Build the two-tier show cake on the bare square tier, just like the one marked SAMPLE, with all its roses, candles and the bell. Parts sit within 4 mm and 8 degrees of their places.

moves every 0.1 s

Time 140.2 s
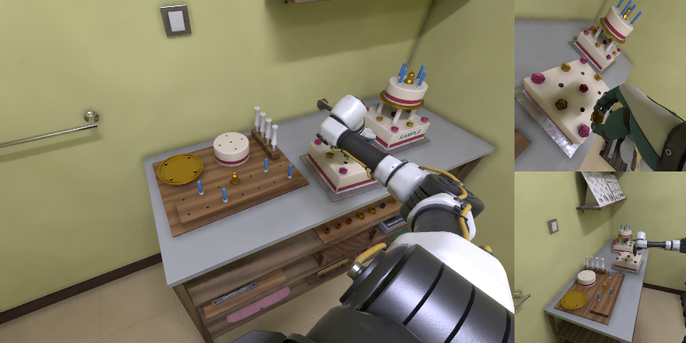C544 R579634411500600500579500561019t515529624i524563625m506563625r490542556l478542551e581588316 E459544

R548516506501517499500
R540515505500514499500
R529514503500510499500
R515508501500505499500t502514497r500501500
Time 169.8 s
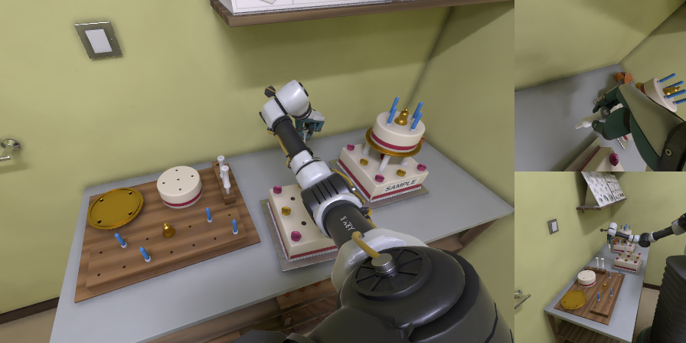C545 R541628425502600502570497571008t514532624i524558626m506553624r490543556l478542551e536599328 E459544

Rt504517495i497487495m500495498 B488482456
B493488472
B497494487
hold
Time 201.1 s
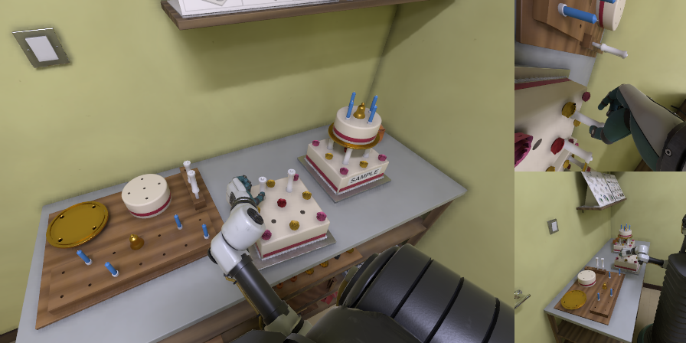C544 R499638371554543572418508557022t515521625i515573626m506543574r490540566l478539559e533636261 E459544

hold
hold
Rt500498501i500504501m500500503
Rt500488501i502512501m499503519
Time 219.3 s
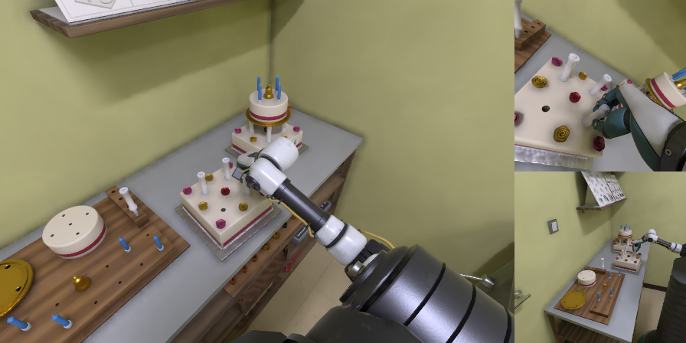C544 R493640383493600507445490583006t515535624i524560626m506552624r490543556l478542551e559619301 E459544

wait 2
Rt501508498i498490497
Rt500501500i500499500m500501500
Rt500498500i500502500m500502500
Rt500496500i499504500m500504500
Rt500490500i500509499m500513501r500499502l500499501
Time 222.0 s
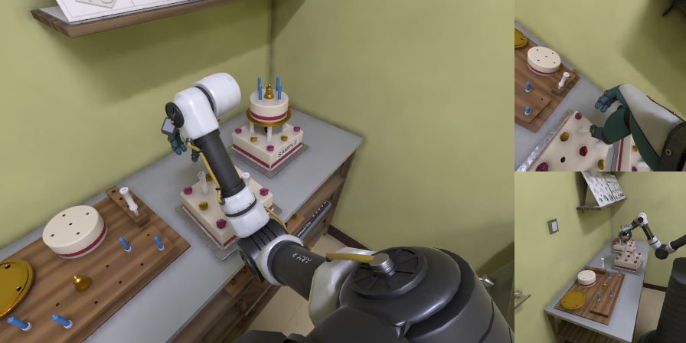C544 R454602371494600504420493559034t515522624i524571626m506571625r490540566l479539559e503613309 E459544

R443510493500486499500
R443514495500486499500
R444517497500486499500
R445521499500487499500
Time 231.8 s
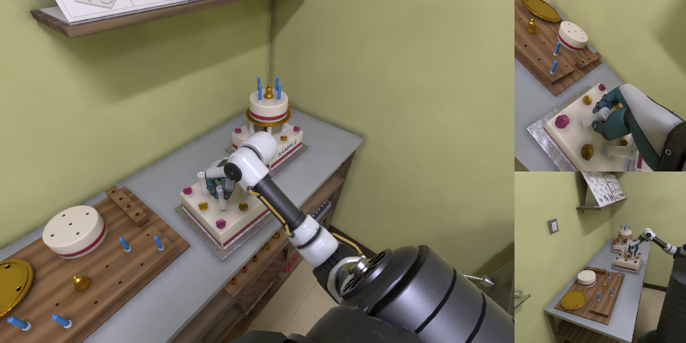C544 R475636367497600501410497544009t514532624i524557626m506554625r490543556l478542551e544624301 E459544

R499504499
R499504499
R499504499
R500505499
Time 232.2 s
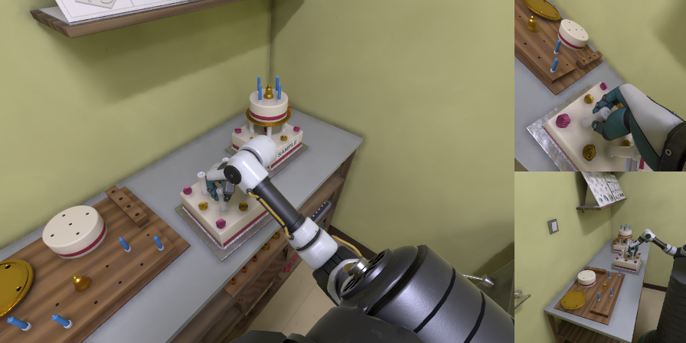C544 R475639367497600501410497544009t514532624i524557626m506554625r490543556l478542551e544624300 E459544

R500504499
Rt503516495i497485494
Rt503517494
Rt503520493i496484493m500494498
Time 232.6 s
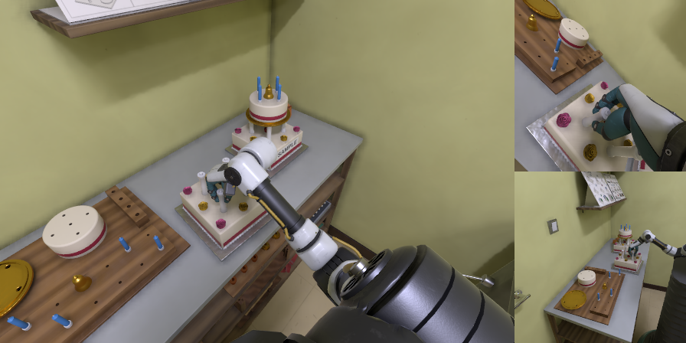C544 R475640367497600501410496544009t514532624i524556626m506554625r490543556l478542551e544624300 E459544

Rt504522492i496483492m500493497
Rt503518494i497486494m500494497
Rt501506498i500495498m500498499
Rt500499500i500502500m500501500
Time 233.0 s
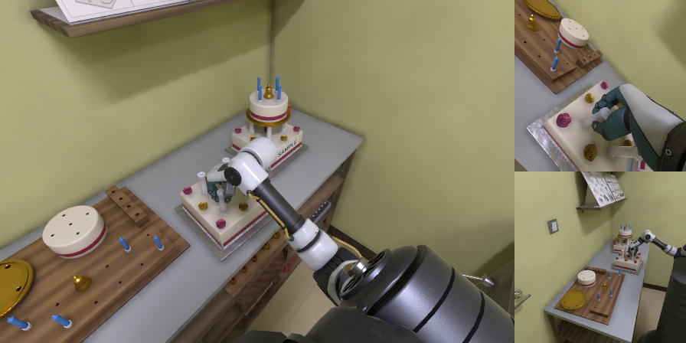C544 R475640367497600501410496544009t514531624i525556625m506554625r490543556l478542551e544624300 E459544

Rt500497500i500504500m500504500
Rt500495500i500505500m500506500
Rt501487500i500515500m500516500r500498504l500498504
Rt501490500i499514499m500516500r500499503l500499503
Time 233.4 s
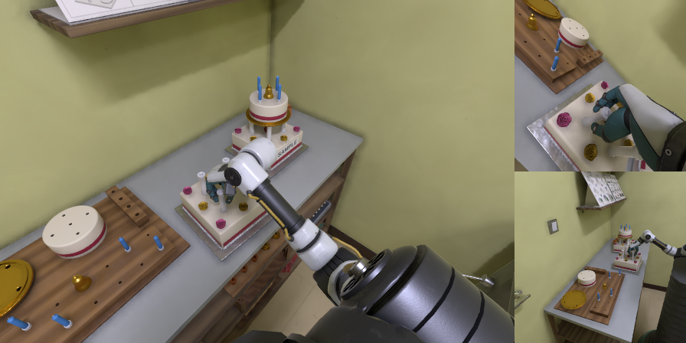C544 R475640367497600501410497544022t514525624i525563626m506562625r490543557l478541551e544624300 E459544

Rt501496501i499510500m500511501r500498507l501498506
Rt500501500i499503500r500500504
Rr500500504l500500503
R499497499t500501500i500499500r500500502l500500502
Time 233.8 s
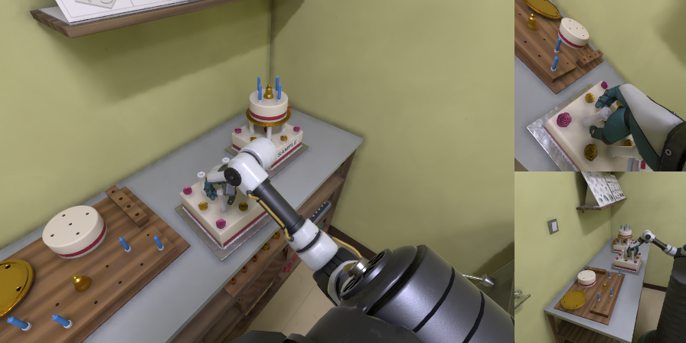C544 R475640367497600501410497544037t515521624i524573625m506573626r490541563l479540557e544624300 E459544

R499490499r500500502l500500502
R499482499
R499471499r500500501
R500462499t500498500i500502500m500502500r500499501
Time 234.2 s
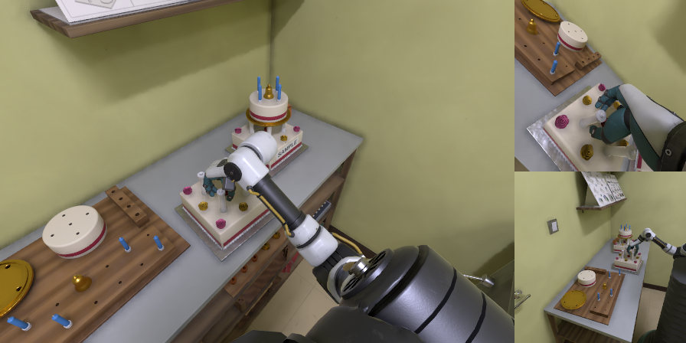C544 R475634367497600501410496544036t515521624i524572625m506573626r490541565l478539559e544623302 E459544

R501455500
R503455501r500499501
R505473502
R507494503
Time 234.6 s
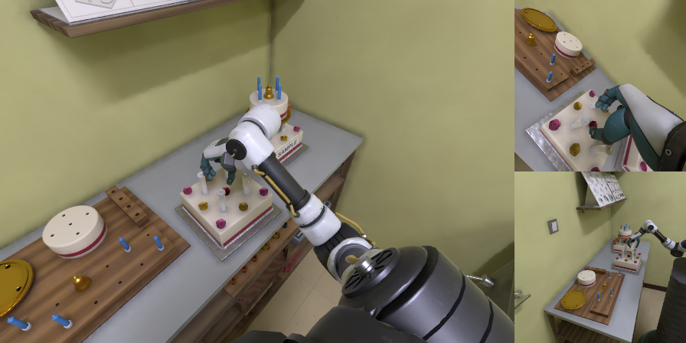C544 R476619367497600502410496544040t515519624i524574625m506575626r490540566l478540559e545617311 E459544

R505504502
hold
R499499499
hold
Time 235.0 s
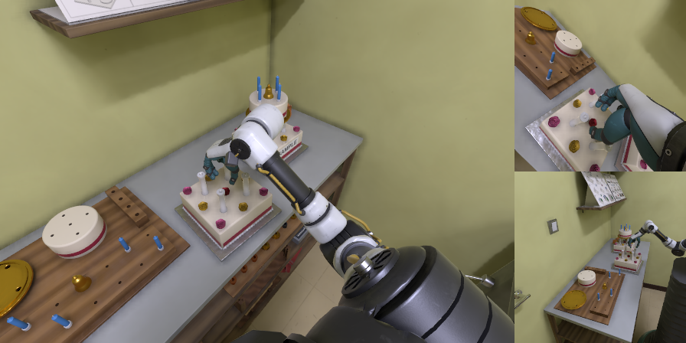C544 R478620368497600501410497544040t515519624i524574625m506575626r490540566l478540559e548616311 E459544

hold
B500502501
B500509505
B500518510
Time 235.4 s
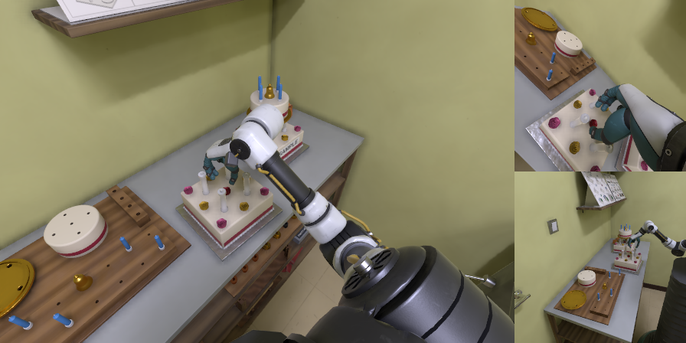C545 R477621368497600501410496544040t515519624i524574625m506575626r490540566l478540559e547616310 E459544

B500528516
B500537521
B500544525
B499551529
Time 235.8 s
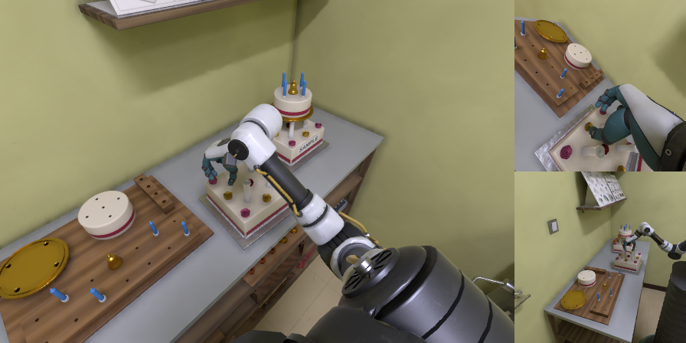C545 R477620367497600501410497544040t515519624i524574625m506575626r490540566l478540559e546617309 E459544

B499556532
B499561534
B499565536
B499566537
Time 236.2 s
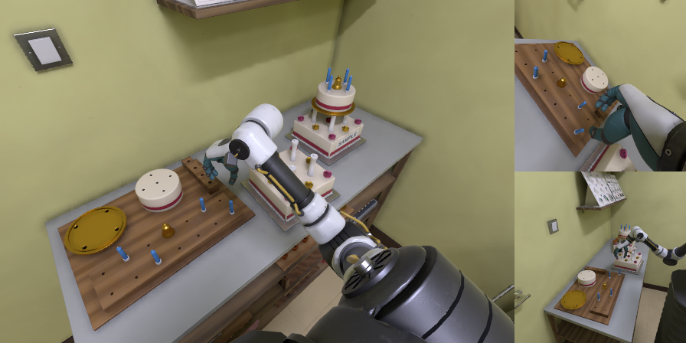C545 R477620368497600501410497544040t515519624i524574625m506575626r490540566l478540559e543616308 E459544

B499565537
B498564537
B498562535
B499558533
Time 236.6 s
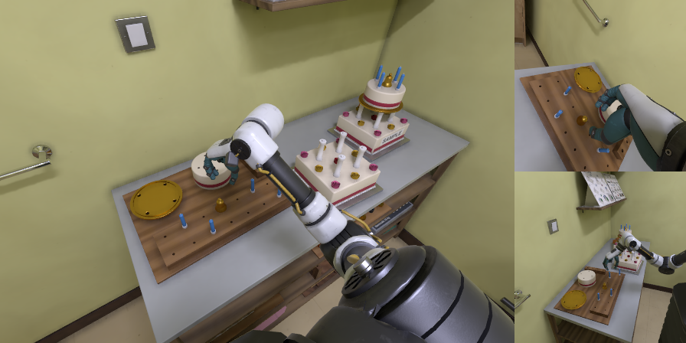C544 R478620368497600501410497544040t515519624i524574625m506575626r490540566l478540559e549616311 E459544

B499552529
B499546526
B500538522
B500529517
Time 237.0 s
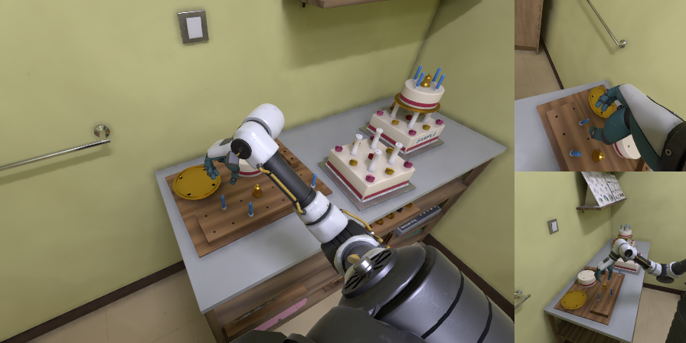C544 R478620369497600501410497544040t515519624i524574625m506575626r490540566l478540559e548616311 E459544

B500520511
B500510506
B502505503
B508506506
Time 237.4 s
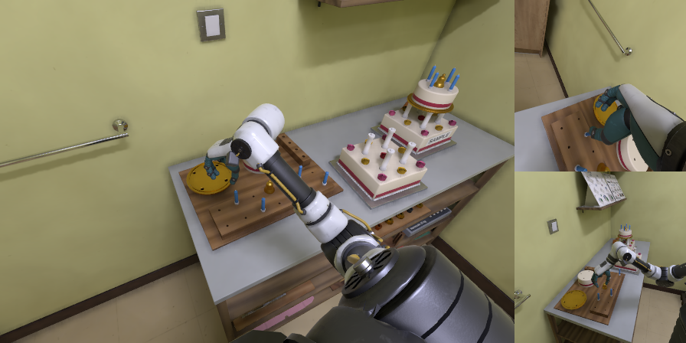C544 R478620369497600501410497544040t515519624i524574625m506575626r490540566l478540559e549616312 E459544

B516511512
B524518518
B532525523
B538530528
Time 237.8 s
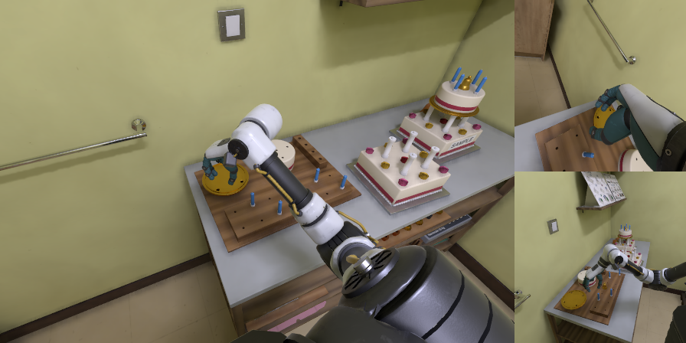C544 R476620368496600501410496544040t515519624i524574625m506575626r490540566l478540559e544617311 E459544

B541533532
B544535534
B545536534
B544535534
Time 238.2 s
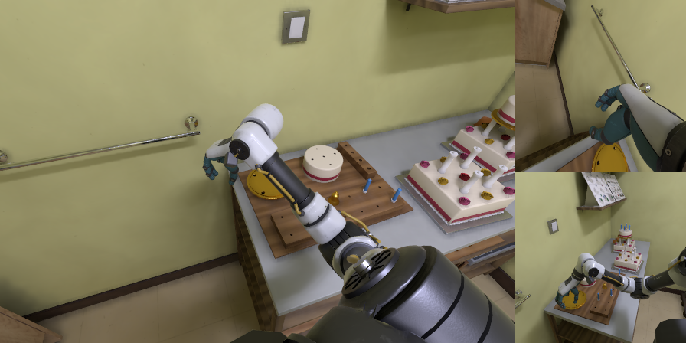C544 R477620368497600501410497544040t515519624i524574625m506575626r490540566l478540559e548616310 E459544

B541533532
B537530529
B533526526
B526520520
